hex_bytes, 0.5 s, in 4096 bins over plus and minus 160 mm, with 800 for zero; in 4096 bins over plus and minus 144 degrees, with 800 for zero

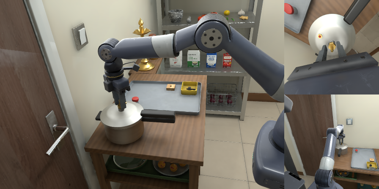R -137 488 754, 0 100 0, 62 0 -79, 34. Base. Camera 1486, -5 52 86, 99 10 0

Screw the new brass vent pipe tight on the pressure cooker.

7F68047FE7FE8014CCB20800800800
